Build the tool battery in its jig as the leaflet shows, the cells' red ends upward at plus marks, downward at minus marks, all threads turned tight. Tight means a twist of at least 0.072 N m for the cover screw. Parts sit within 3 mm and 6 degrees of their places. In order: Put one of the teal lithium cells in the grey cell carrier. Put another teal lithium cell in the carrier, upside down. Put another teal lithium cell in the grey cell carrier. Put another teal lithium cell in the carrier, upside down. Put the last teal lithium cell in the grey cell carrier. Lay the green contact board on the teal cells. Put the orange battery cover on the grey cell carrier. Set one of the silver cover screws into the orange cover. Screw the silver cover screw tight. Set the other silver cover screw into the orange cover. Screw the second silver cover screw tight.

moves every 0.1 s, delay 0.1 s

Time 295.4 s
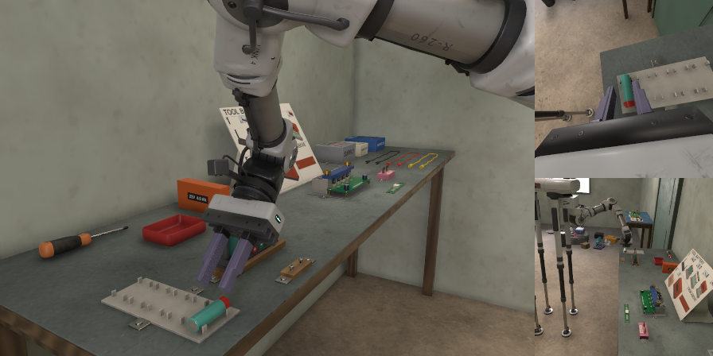C513 R483570382464572440415502553030e500477341

R499519502
R499518501
R500515501
R500510501
R500505500
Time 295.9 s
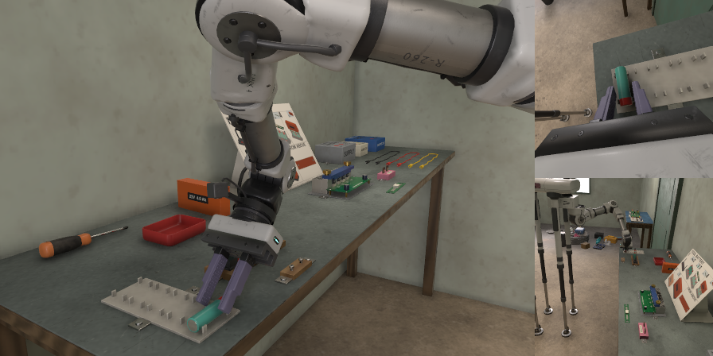C513 R483578383464572440415502553030e499483344

hold
hold
R500500500500500500480
hold
hold
hold
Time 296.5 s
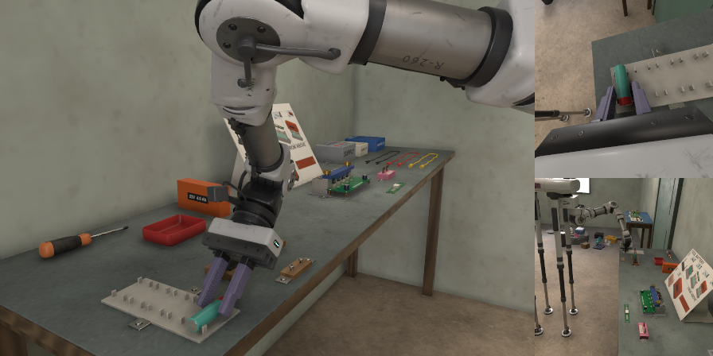C513 R483579383465572440415502553020e499483344

hold
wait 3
R500488500
R500476501499502499500
R501464503495509493500
R502457508491517486500
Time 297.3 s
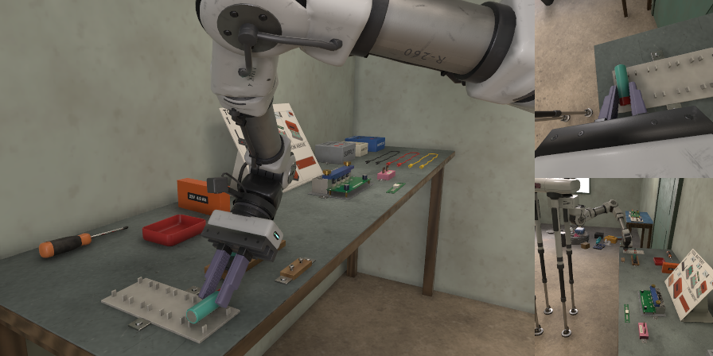C513 R483572383464572440417504555020e500476343

R504457516486525478500
R507462523483531473500
R508470528482534472500
R508476530482534472500
R508481531481534471500
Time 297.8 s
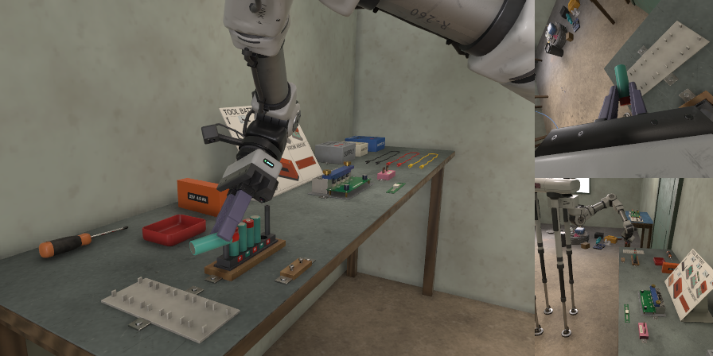C513 R486552393464572440466549580020e504466350

R508484532481535471500
R508488532482535471500
R509490532482534471500
R509492532482534471500
R509493533482535471500
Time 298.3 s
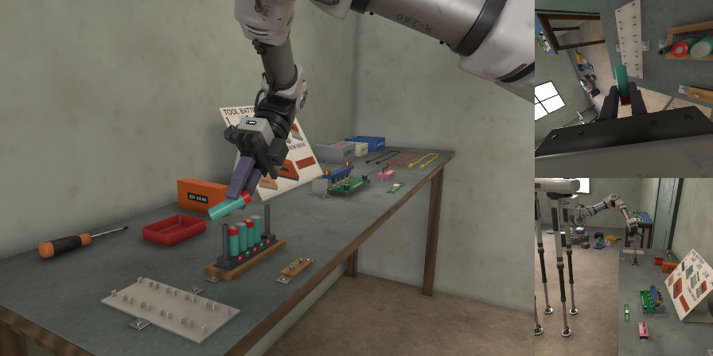C513 R490545410465572440547569555020e504467364

R509495533482535471500
R509496534481534472500
R510497536482533473500
R510499536483532473500e510503534
R509500535485529476500e512502533
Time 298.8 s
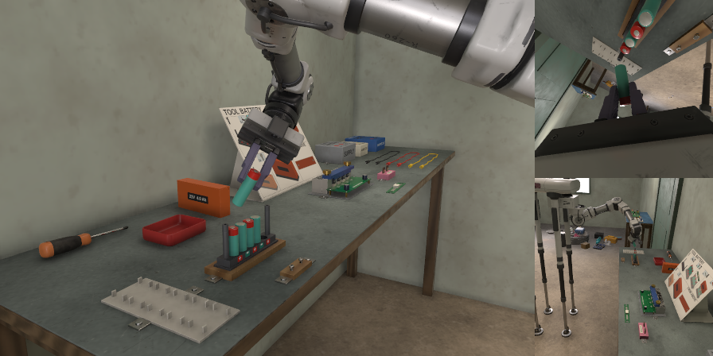C513 R495543428465571439592538491020e507471380

R509501533487526479500e510507530
R508505530489521483500e510509528
R506508525491517486500e513502526
R504509517495511491500e510501519
R503509509497506495500
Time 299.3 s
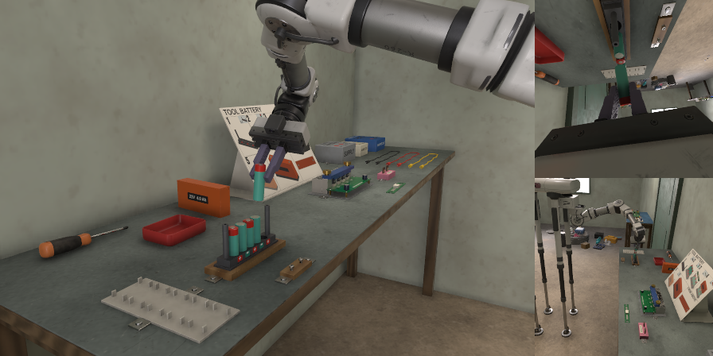C513 R499546444465571439587500450020e513473395

R501507503
hold
hold
hold
hold
R500500500
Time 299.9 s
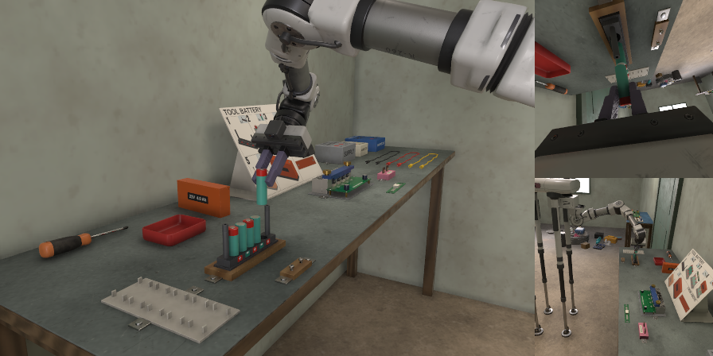C513 R500548445465571439585497447020e513475396

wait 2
R500506500
R499513500500501500500
R499520500499501500500
R500524500
R500525500498500501500
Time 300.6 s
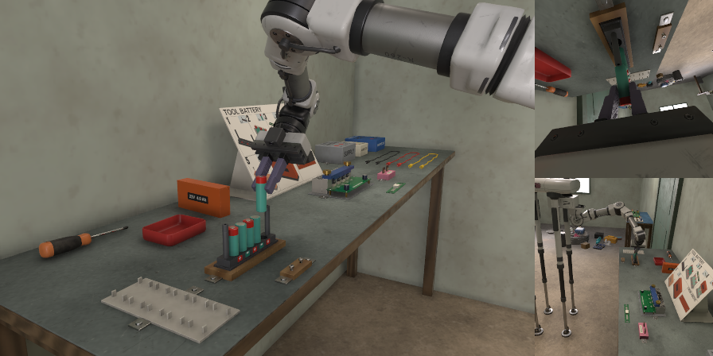C513 R500554445464570439585497447020e512479397

R500523500497500502500
R500518500
R500512500499500501500
R500508500
R501506500
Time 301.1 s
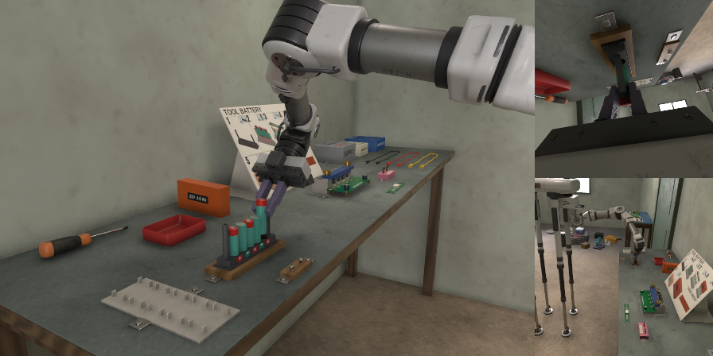C513 R500564445463568436585497447020e513485401

R501504501
R501502501
R501502501
R500502501
R500502500501500499500
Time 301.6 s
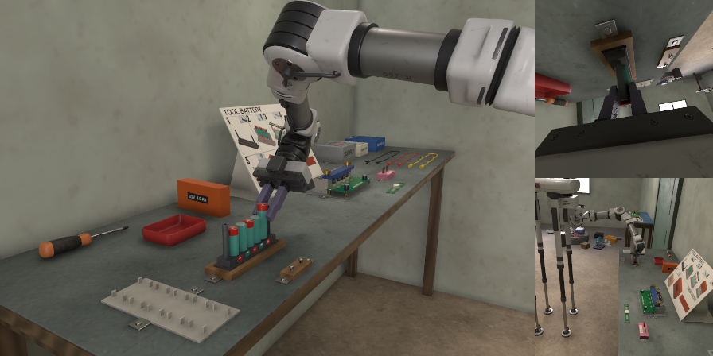C513 R500566445463568436585497447020e513486401

R500502499502500499500
R499502499503500498500
R499503499503500498500
R499502499
hold
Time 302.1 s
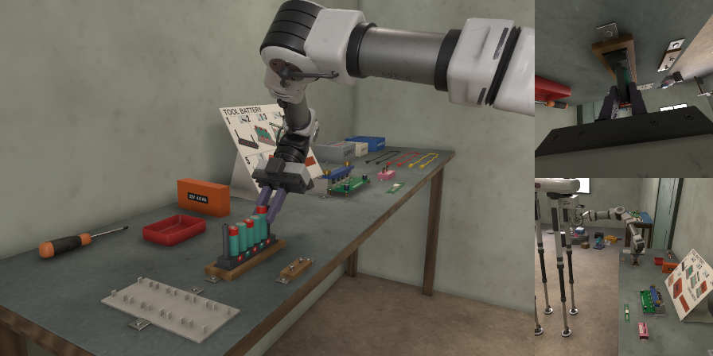C513 R500567445465571439585497447020e511486399

hold
R500503500
R500507500
R500509499
R500507499500500500510
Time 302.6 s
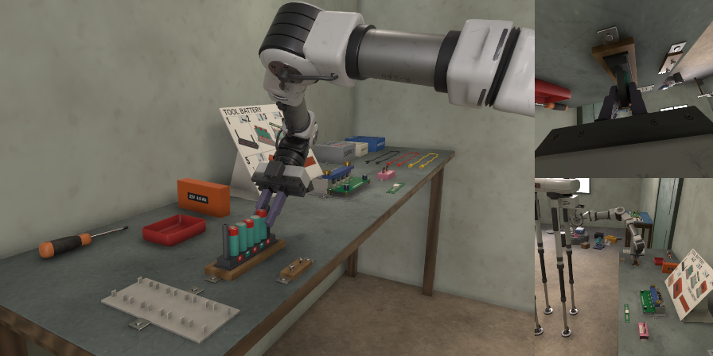C513 R500570445465571439585497447020e511487399

R500504499
hold
hold
hold
hold
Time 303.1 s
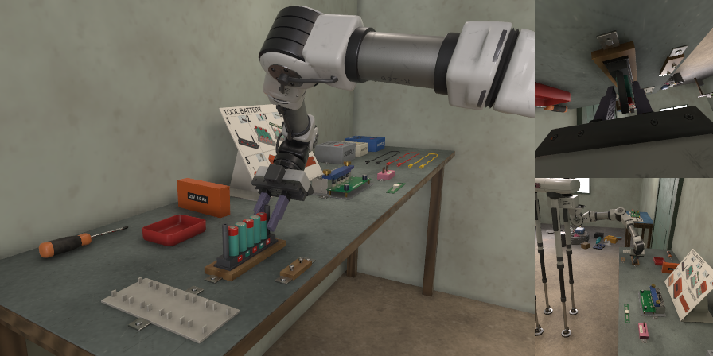C513 R500571445465571439585497447030e511488399

R500498500
R500488501
R500476500
R500466500
R500460500
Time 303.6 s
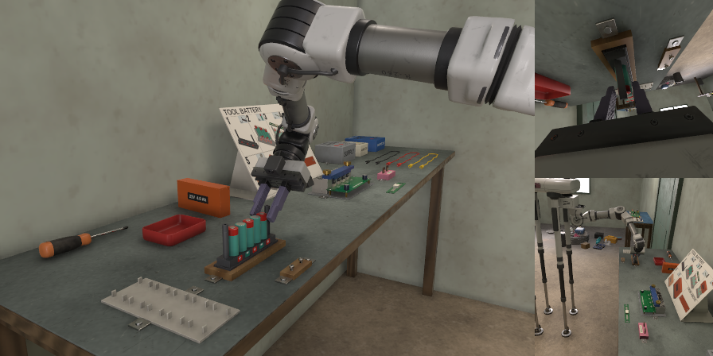C513 R500562445465571439585497447030e511482398

R500462500
R501470500
R500484501
R500497501
hold
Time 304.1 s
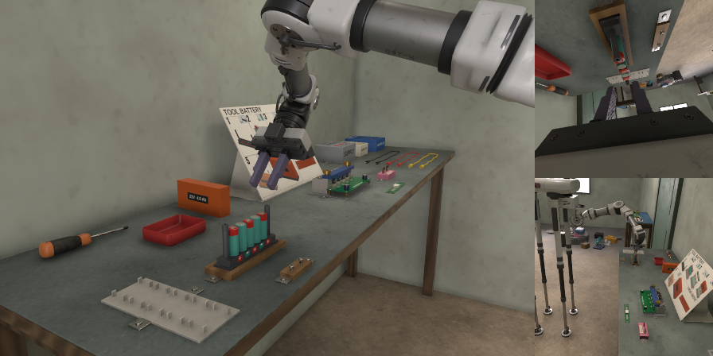C513 R500549445465571439585497447030e512475396

hold
hold
hold
B500497500
B500492500
B500485500
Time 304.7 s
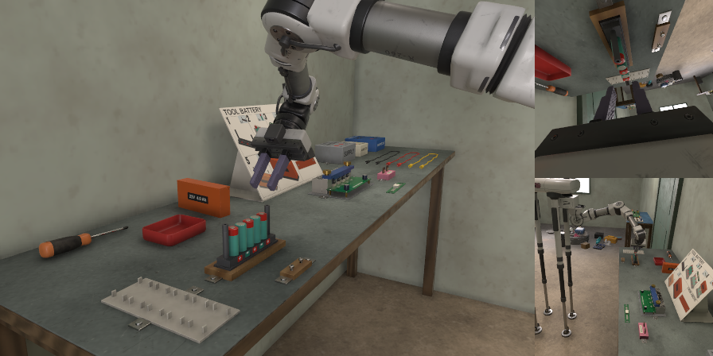C513 R500550446465571439585497447030e513476397

B500479500
B500474499
B499469499
B499465500
B500462500
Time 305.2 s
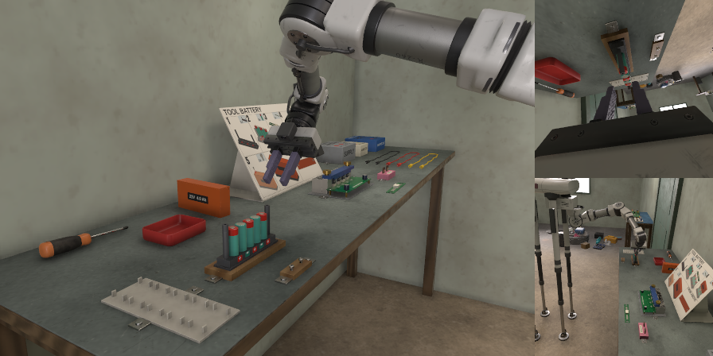C513 R508550459465571439585497447030e521476409

B500459499
B500458499
B500458500
B500458500
B500459499
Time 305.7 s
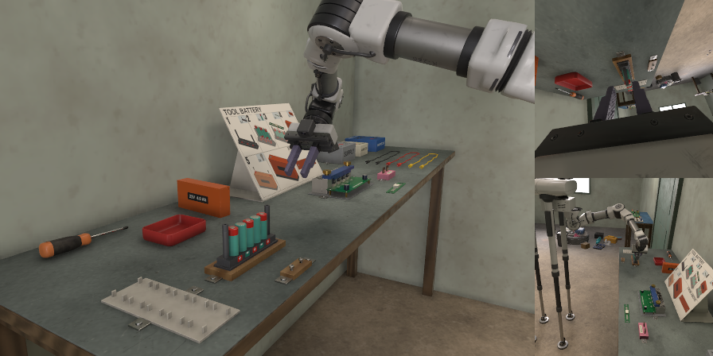C513 R520550478464571439584497447030e533476428

B499462499
B499465499
B500469500
B500473500
B500479500
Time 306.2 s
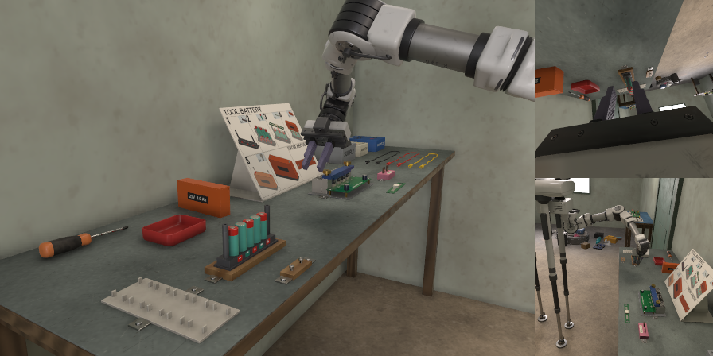C513 R530550493464571439584497446030e543476444

B500484500
B500491500
hold
hold
R501499500501500500506
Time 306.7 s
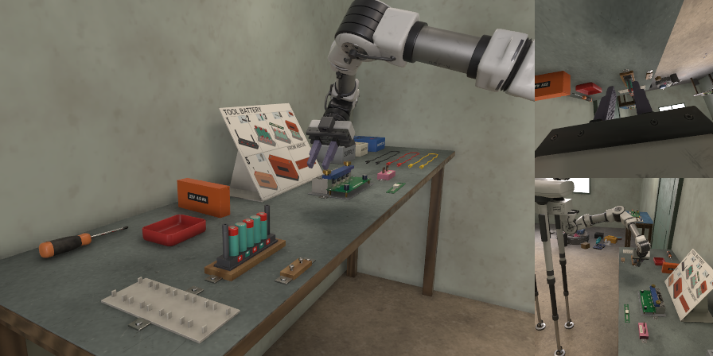C513 R532550497464571439584497446030e545476448

R506494507502499502500
R514488514505497503500
R524488524509494505500
R531492532513491508500
R539496540518488510500
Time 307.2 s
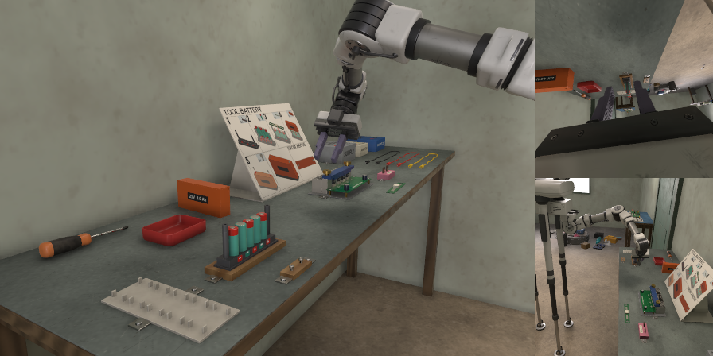C513 R541545506463575445588510454036e549474453

R543498545523485512500
R545501547526482512500
R546503547528480511500
R546506547530478509500
R546507547532476508500
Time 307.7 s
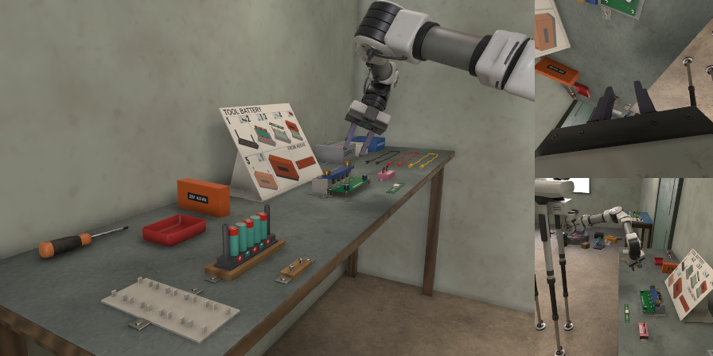C513 R565546531461587470591541499036e559474465

R546509547532475506500
R546511547532475503500
R545514547531476501500
R544515546529476499500
R542518544527478497500
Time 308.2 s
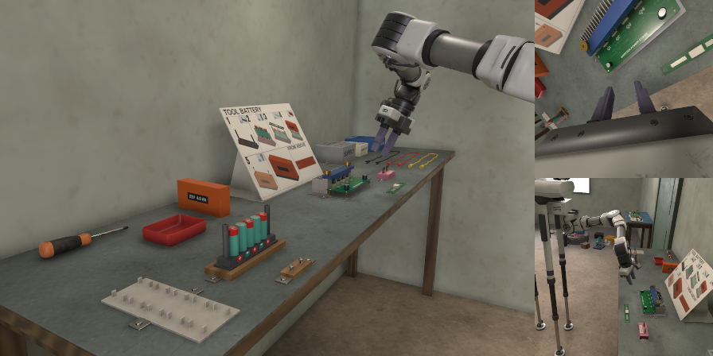C513 R589553555461592501574531560036e571478476

R539521541524481496500
R533524535519485496500
R527526528515489497500
R518527519511492497500
R510527511508494498500
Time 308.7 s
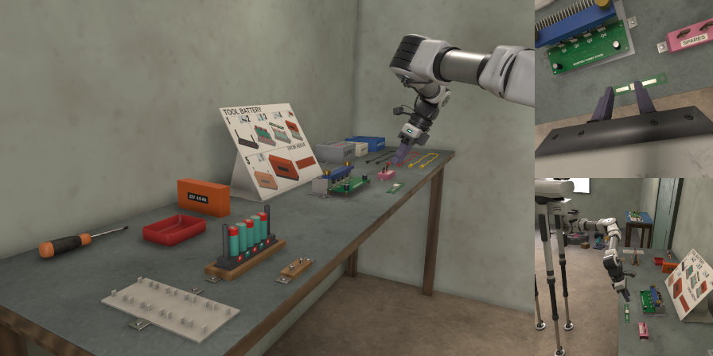C513 R606565572463591519555504584036e583488484

R503522505
R501516502
R500508500
hold
hold
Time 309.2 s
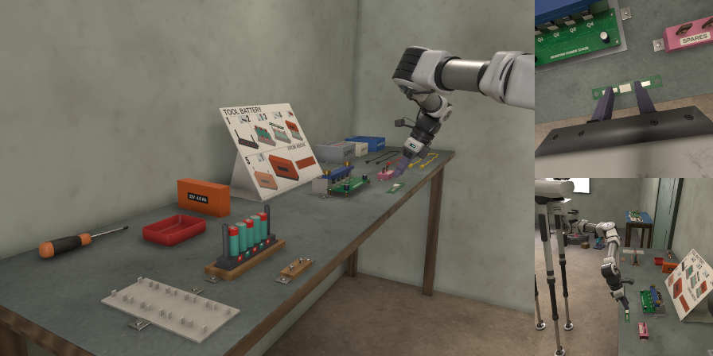C513 R606573573463590521552501585036e584492486

R500500500
hold
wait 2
R499507501e502500500
R499514501500499499500
R499517501
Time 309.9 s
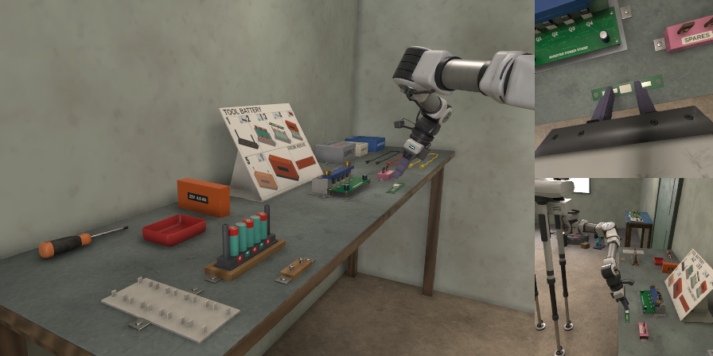C513 R606575573463591521552501585036e585493486

R499517500
R500514500
R500510500
R500504500501500500500
R500501500
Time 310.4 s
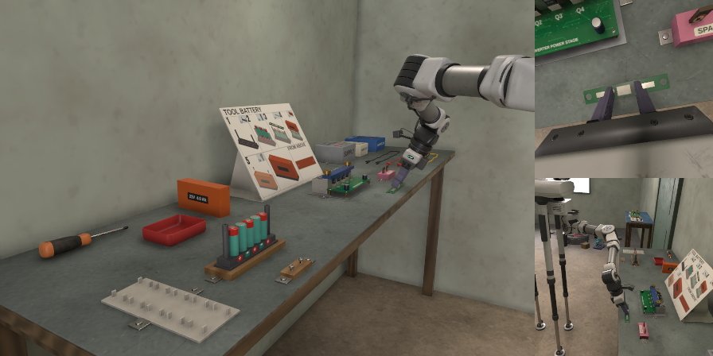C513 R606582573464591521552500586036e585497486

hold
R500500500500500500476
hold
hold
hold
hold
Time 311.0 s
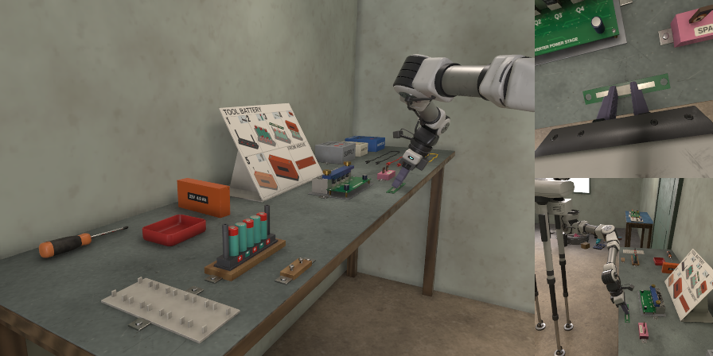C513 R606582573464591522552500586023e585497486

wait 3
R500489500
R499477498
R494466493
R488462485500500501500
R479461475
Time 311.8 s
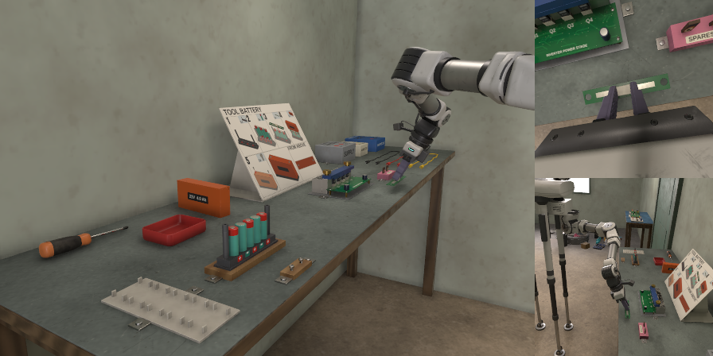C513 R604571571464590522552500586023e580488483

R472464466500500501500
R467470460
R465476456500500501500e459477463
R463480455500499502500e457487459
R463483454500500502500e456499457
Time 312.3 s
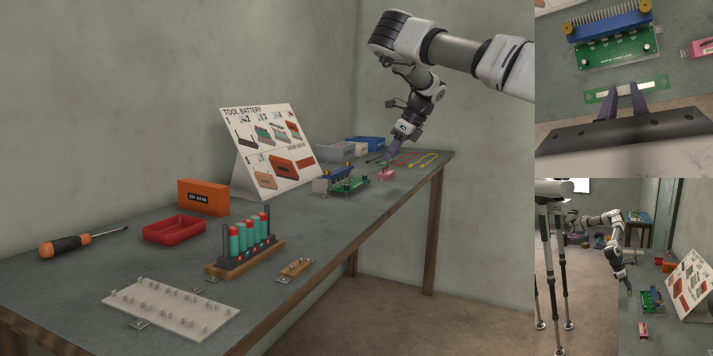C513 R589554552462589524552499585023e559474465

R462486454500500502500e459501454
R462489454e461505451
R462490453501500502500e466502448
R461491453501500502500
R461492453501500502500e476498443
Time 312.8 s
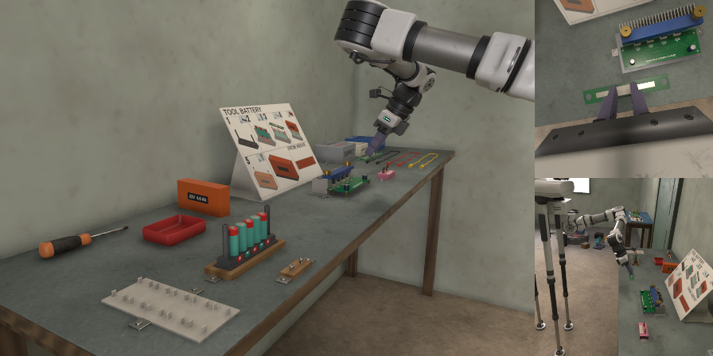C513 R569546528459587527553499585023e540474437

R462493453e477509441
R462495453501500501500e482509439
R461496454501500502500e489501438
R461496453e496496437
R461497453500500502500e500498436
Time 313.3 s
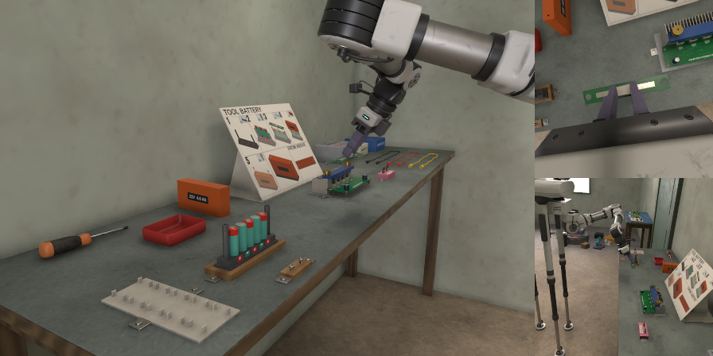C513 R548542503456585529553498585023e532476404

R461498453501500502500
R462499453
R462500453501500501500
R461501453
R461502453500500501500
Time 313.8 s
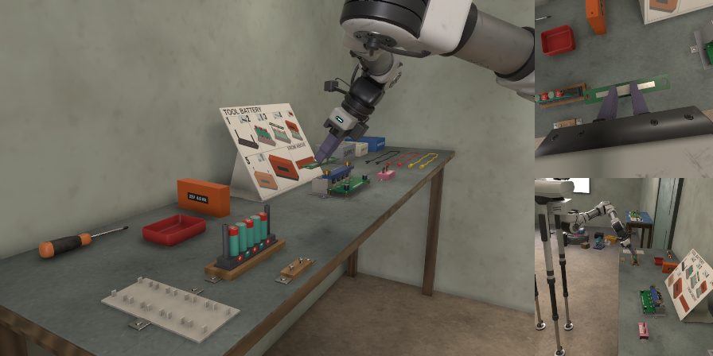C513 R528541478454583531553498585023e539478369

R461503454500499502500
R462505454
R462506454
R463508455
R465509457e524507468
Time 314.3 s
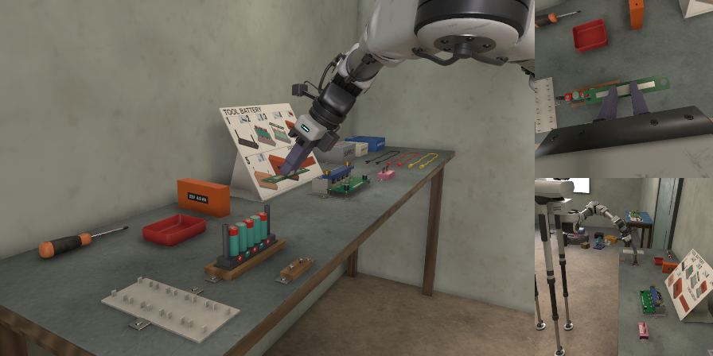C513 R507543454452582531553499585023e552482345

R469512463e519507476
R474514469500500500500
R481516477
R488518484
R494517492
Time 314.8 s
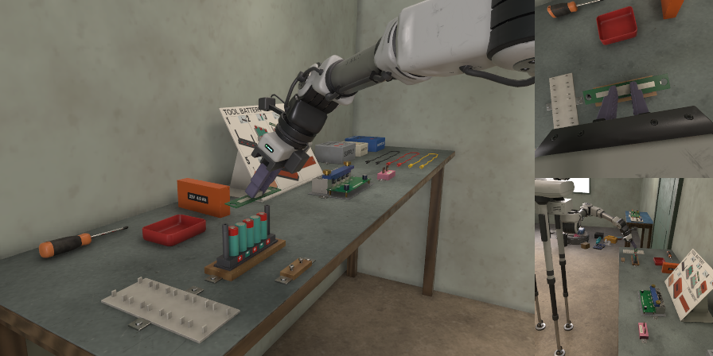C513 R494551437452582532553498585023e559488337

R498514498
R500508501
hold
hold
hold
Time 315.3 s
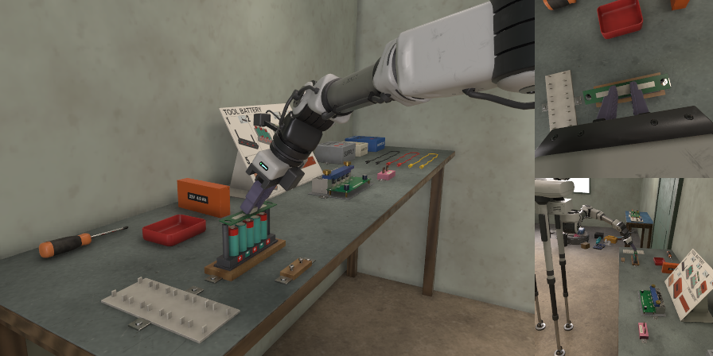C513 R493556436452582531553498585023e558490337

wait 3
R499500499
R498500499501500500500
R498500499
R499501500501500501500
R500502500501500502500
R500503500502500503500
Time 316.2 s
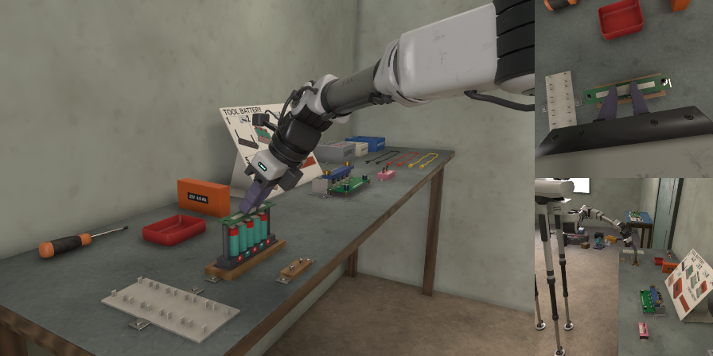C513 R492556436451581533553498585023e559491336

R499503501
R497502502
R497502502499500499500
R498502501498500497500
R499502500497500495500
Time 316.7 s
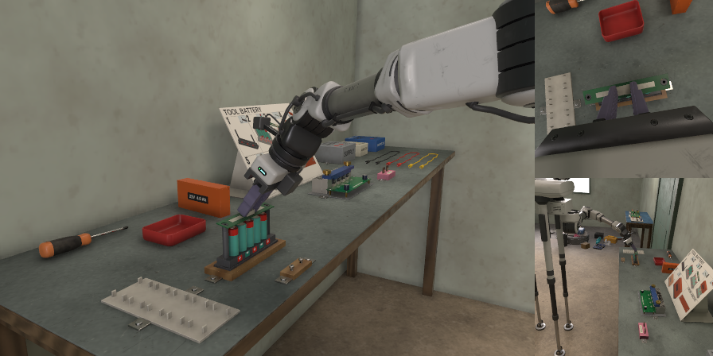C513 R491557437450580533553498585023e558492337

R500502500496500494500
R500502500496500495500
R500502500497500495500
R500502499497500494500
R500502500496500494500
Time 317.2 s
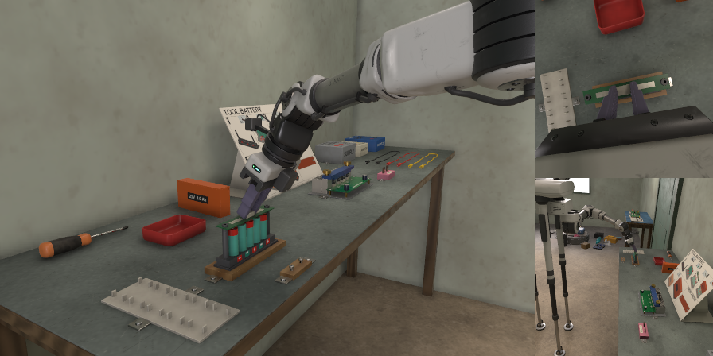C513 R491558436459587528553497585023e555489341

R500502501497500496500
R500503500
R500504499
R500504500
R500504500
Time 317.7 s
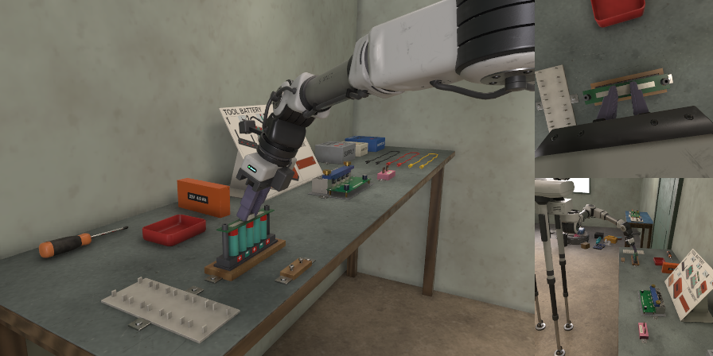C513 R491560437463589526553497585023e553489342

hold
hold
R500501501
hold
hold
R500501500
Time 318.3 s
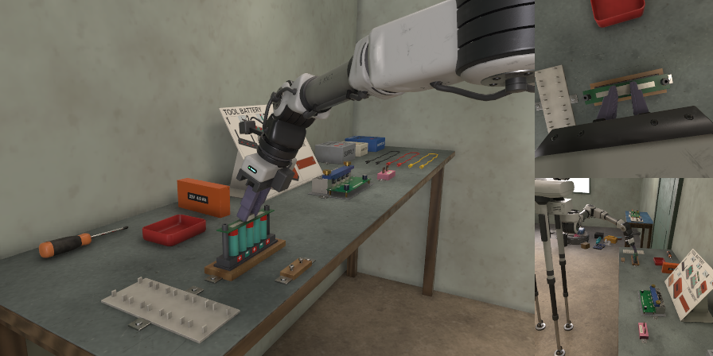C513 R491560437463589526553497585023e553489342

hold
hold
R500501500500500500511
hold
hold
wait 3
